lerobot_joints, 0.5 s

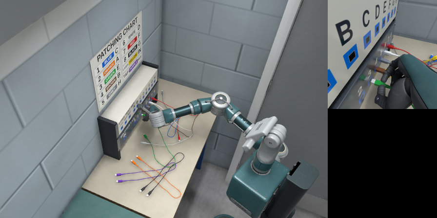R joints 100 8 -102 71 -128 90 -37, 719 15 105, 52 15 -84, 37 -93 6, 0, tips 18 35 106, 18 56 108, 6 45 63, -10 43 56, -22 42 51. Torso joints 539. Base. Camera -102 791 1345, 46 -52 -72, -72 -69 4
{"j1.pos": 99.6, "j2.pos": 7.8, "j3.pos": -102.4, "j4.pos": 71.2, "j5.pos": -127.9, "j6.pos": 90.0, "j7.pos": -36.5, "grip.pos": 0, "thumb_x.pos": 18.0, "thumb_y.pos": 35.2, "thumb_z.pos": 106.0, "index_x.pos": 18.5, "index_y.pos": 56.0, "index_z.pos": 108.2, "middle_x.pos": 6.4, "middle_y.pos": 44.8, "middle_z.pos": 62.7, "ring_x.pos": -10.4, "ring_y.pos": 43.1, "ring_z.pos": 55.7, "little_x.pos": -21.9, "little_y.pos": 41.7, "little_z.pos": 51.0, "t1.pos": 538.9, "forward.pos": 0.0, "left.pos": 0.0, "turn_left.pos": 0.0}

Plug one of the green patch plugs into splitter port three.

{"j1.pos": 99.4, "j2.pos": 6.9, "j3.pos": -102.4, "j4.pos": 69.2, "j5.pos": -127.9, "j6.pos": 89.4, "j7.pos": -37.3, "grip.pos": 0, "thumb_x.pos": 18.8, "thumb_y.pos": 41.8, "thumb_z.pos": 102.9, "index_x.pos": 19.5, "index_y.pos": 49.2, "index_z.pos": 104.1, "middle_x.pos": 6.4, "middle_y.pos": 44.6, "middle_z.pos": 62.9, "ring_x.pos": -10.6, "ring_y.pos": 42.8, "ring_z.pos": 55.7, "little_x.pos": -21.2, "little_y.pos": 40.9, "little_z.pos": 51.6, "t1.pos": 538.9, "forward.pos": 0.0, "left.pos": 0.0, "turn_left.pos": 0.0}
